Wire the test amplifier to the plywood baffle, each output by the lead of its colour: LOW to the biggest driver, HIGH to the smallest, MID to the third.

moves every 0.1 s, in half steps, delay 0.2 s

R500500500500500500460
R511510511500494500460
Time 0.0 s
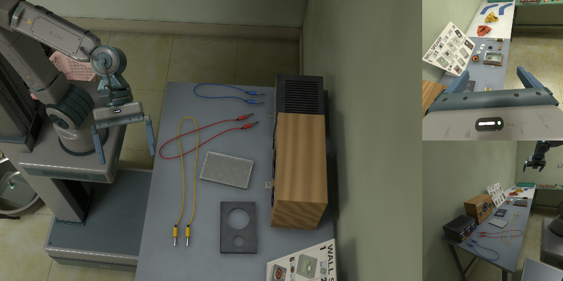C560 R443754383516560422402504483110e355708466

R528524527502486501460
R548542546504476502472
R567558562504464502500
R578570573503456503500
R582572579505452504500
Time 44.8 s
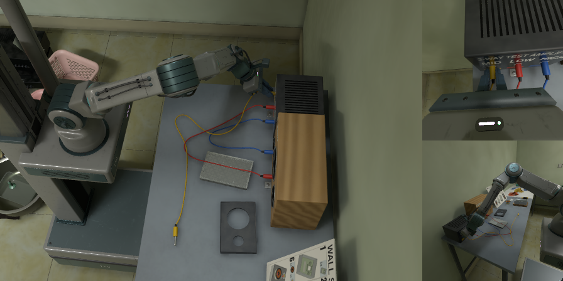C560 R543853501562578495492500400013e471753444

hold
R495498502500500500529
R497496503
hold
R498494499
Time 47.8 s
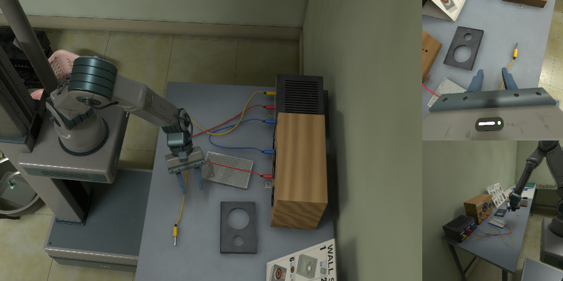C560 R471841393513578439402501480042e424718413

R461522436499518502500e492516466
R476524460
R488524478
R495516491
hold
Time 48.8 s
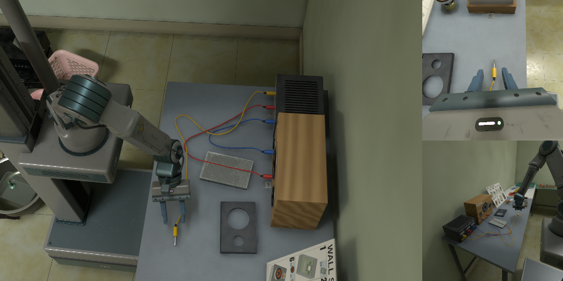C560 R463847379504578438400500494042e423723404

R498518495500502500500
R498536488500504500500
R497548486500506500500
R496550488500506500500
R498546495
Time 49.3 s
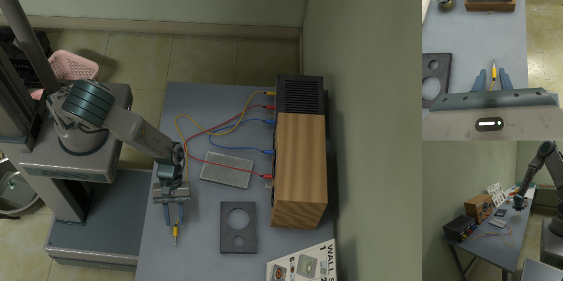C560 R463853377502578438400500497030e427728400

R499538497500502500500
R500526500
R500518500
hold
R500504500
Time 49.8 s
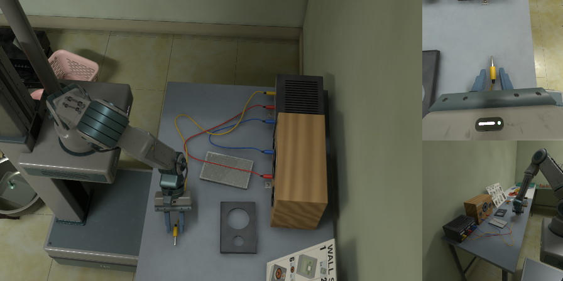C560 R462862376501578438400500499030e432735395

hold
R500500500500500500470
hold
hold
hold
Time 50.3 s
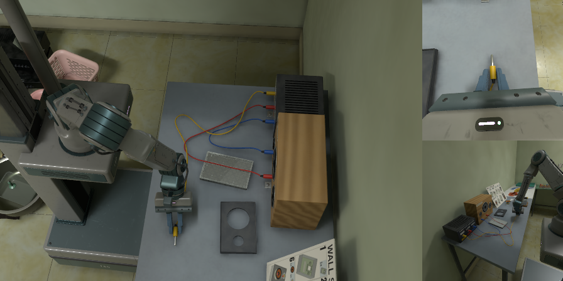C560 R462863376501578438400500499013e432736394

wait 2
R500476500500492500500
R504452502500484500500e462454523
R513434505500468500500e447440534
R529434510500454500500
R548440515500446500500
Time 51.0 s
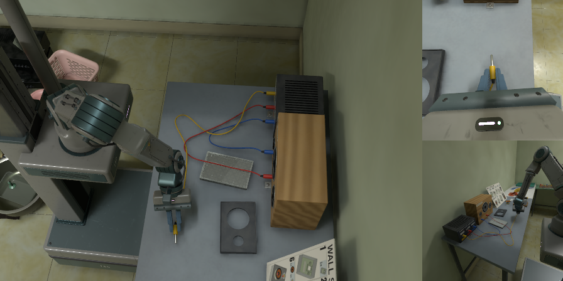C560 R464853376510578439402500483013e426728399

R562452523502444501500
R573468528502444501500
R577480529500444500500
R578490530501444498500
R580498533501446498500
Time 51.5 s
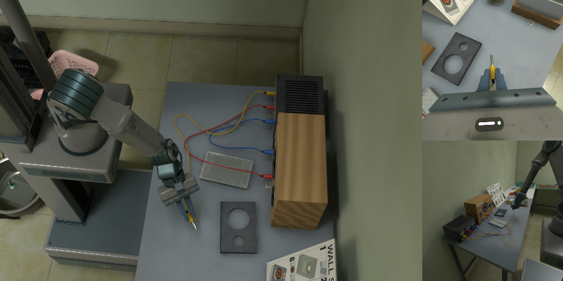C560 R479844382535579449418499442013e418719406

R580504533501446498500
R580506533500444500500
R577508529502444501500
R575512529502444501500e511534457
R570516524500448500500e509544445
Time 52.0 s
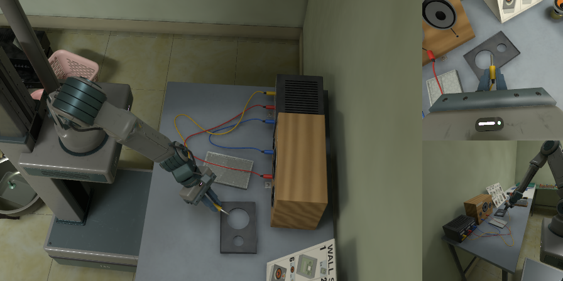C560 R501845391556579475460500408013e421724402

R565520520501454498500e508550443
R559524514503464499500e516552450
R555526509503476499500e522550462
R543524505500488500500e525540476
R530522501e522528488
